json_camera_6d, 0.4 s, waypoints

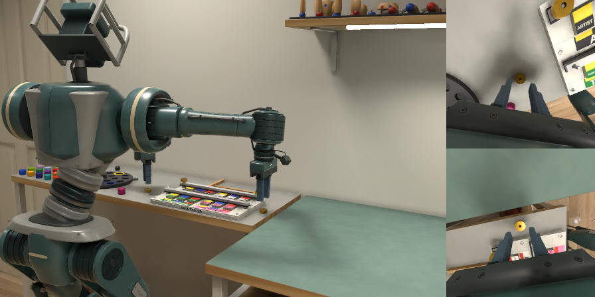R 132 155 1560, -1 98 19, -49 16 -85, 35. L -285 115 1790, 0 98 19, 32 18 -93, 35. Base. Camera 514, 1 -98 -19
{"right": {"position": [0.132, 0.155, 1.560], "rotation": [0.870, 0.103, -0.483, -0.494, 0.161, -0.855], "gripper": 0.035}, "left": {"position": [-0.285, 0.115, 1.790], "rotation": [0.947, -0.060, 0.316, 0.322, 0.183, -0.929], "gripper": 0.035}, "base": [0.000, 0.000, 0.000]}

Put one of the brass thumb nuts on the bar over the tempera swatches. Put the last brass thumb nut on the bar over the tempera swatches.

{"right": {"position": [0.133, 0.198, 1.568], "rotation": [0.879, 0.100, -0.466, -0.476, 0.162, -0.864], "gripper": 0.035}, "left": {"position": [-0.284, 0.150, 1.798], "rotation": [0.948, -0.053, 0.314, 0.318, 0.189, -0.929], "gripper": 0.035}, "base": [0.000, 0.000, 0.000]}
